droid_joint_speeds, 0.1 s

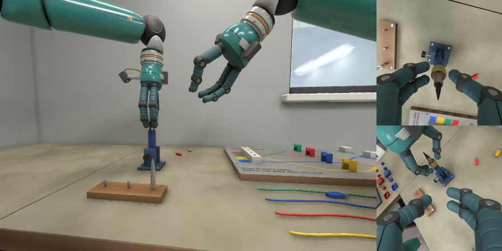R joints 97 50 -37 104 -87 77 -62, 518 21 183, 15 67 -73, 74 -57 -36, 22, tips 0 -20 146, 12 19 146, -12 19 146. L joints 123 59 -81 86 -75 94 63, 559 154 110, -1 1 -100, 99 16 0, 28, tips 0 23 145, 12 -22 146, -12 -22 146. Torso joints 395. Base. Camera 188 11 123, 99 12 -6, 12 -99 0

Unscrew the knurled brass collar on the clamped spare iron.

[0.00, 0.00, 0.00, -0.01, 0.00, 0.00, -0.01, 0.82, 0.000, 0.000, 0.000, 0.000, 0.000, 0.000, 0.000, 0.000, 0.000, -0.11, -0.03, 0.17, -0.03, -0.07, 0.11, -1.97, 0.77, 0.000, 0.000, 0.000, 0.000, 0.000, 0.000, 0.000, 0.000, 0.000, 0.000, 0.000, 0.000, 0.00]
